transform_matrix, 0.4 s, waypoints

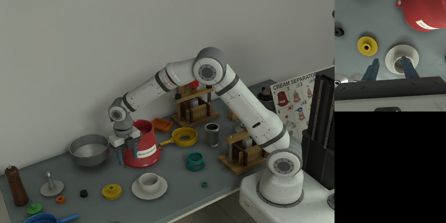R 487 -376 133, -1 0 -100, -99 -17 1, 52. Base. Camera 839 789 1065, -35 -78 -52, -89 45 -6
matrix: 0.172 -0.985 -0.011 0.487 -0.985 -0.172 0.001 -0.376 -0.003 0.011 -1.000 0.133; gripper: 0.052
base: 0.000 0.000 0.000

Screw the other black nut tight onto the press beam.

matrix: 0.588 -0.809 -0.005 0.648 -0.809 -0.588 0.000 -0.414 -0.003 0.004 -1.000 0.097
